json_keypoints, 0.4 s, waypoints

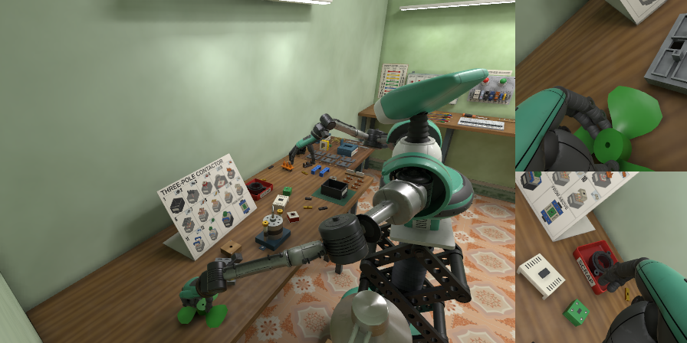R 492 -170 1008, 1 0 -100, 94 34 1, 88, tips 15 -5 125, 24 98 125, 7 98 126, -10 40 66, -21 39 59. L 559 586 829, 0 -1 -100, -99 16 -1, 31, tips 14 -23 124, 24 -70 125, 7 -68 125, -10 -40 62, -21 -40 56. Base. Camera 112 1028 1578, 42 -79 -44, -89 -45 -4
{"right": {"points": [491.7, -170.1, 1127.7, 441.8, -188.8, 1007.4, 543.2, -152.0, 1008.0], "thumb": [15.2, -4.5, 124.8], "index": [23.6, 98.5, 125.3], "middle": [6.7, 98.2, 125.6], "ring": [-9.7, 40.0, 66.0], "little": [-21.4, 39.2, 59.4]}, "left": {"points": [558.7, 586.8, 948.8, 534.0, 590.1, 828.6, 584.5, 581.9, 828.9], "thumb": [13.7, -22.8, 124.3], "index": [24.0, -69.8, 125.4], "middle": [6.5, -68.2, 125.2], "ring": [-9.6, -40.2, 62.1], "little": [-21.0, -39.5, 56.4]}, "base": [0.0, 0.0, 0.000]}

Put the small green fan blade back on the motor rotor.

{"right": {"points": [492.4, -169.4, 1127.6, 442.3, -188.2, 1007.4, 543.9, -151.3, 1007.9], "thumb": [14.8, -5.4, 124.9], "middle": [6.7, 98.0, 125.6], "ring": [-9.8, 40.1, 66.2], "little": [-20.9, 39.5, 58.6]}, "left": {"points": [557.8, 586.2, 955.4, 540.8, 588.0, 835.3, 576.7, 582.2, 835.6], "thumb": [16.7, -41.3, 120.4], "index": [22.9, -61.2, 123.5], "middle": [6.4, -60.3, 122.6], "ring": [-9.5, -40.6, 57.4], "little": [-20.7, -39.8, 53.5]}}
